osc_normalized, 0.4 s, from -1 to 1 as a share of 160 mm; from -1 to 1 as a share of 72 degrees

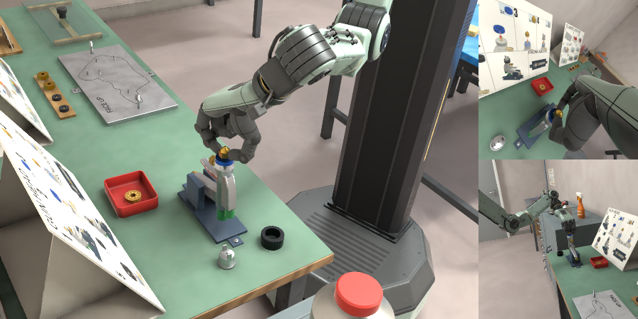R 689 7 169, 0 0 -100, 2 -100 0, 8, tips 22 36 129, 24 72 132, 8 54 76, -13 52 68. Base. Camera 1302 503 747, -64 -48 -60, -63 77 5

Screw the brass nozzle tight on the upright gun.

[0.003, -0.004, 0.001, 0.000, 0.003, 0.127, 0.73, -0.001, -0.033, 0.001, -0.007, 0.043, -0.004, 0.000, -0.001, 0.017, 0.000, -0.001, 0.012, 0.000, 0.000, 0.000]
